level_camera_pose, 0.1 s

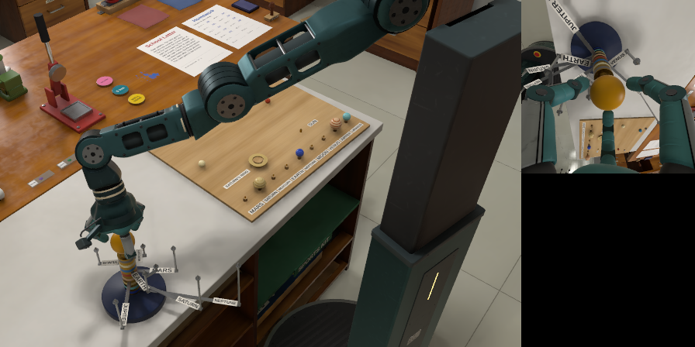R -277 957 804, -6 98 21, -46 -22 86, 59, tips 0 -38 152, 32 19 152, -33 19 153. Base. Camera 1167, 1 69 73, 100 -2 0
R431739451494598521454478586059t500500500i500500500m500500500 B500500500

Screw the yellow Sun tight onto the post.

R431739451493598521451478585059i501500500m499500499
